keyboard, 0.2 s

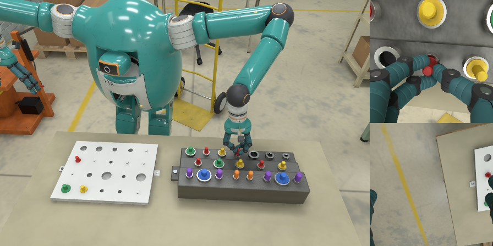R -579 554 773, 0 100 0, 97 0 -23, 126, tips 0 -75 146, 12 74 147, -12 74 147. L 189 755 659, 11 99 -7, -99 12 6, 0, tips 0 8 145, 12 -10 147, -12 0 143. Base. Camera 830, 0 69 73, 100 0 0

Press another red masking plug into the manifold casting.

L> thumb 0 5 3 index 0 -8 5 middle 0 -1 1
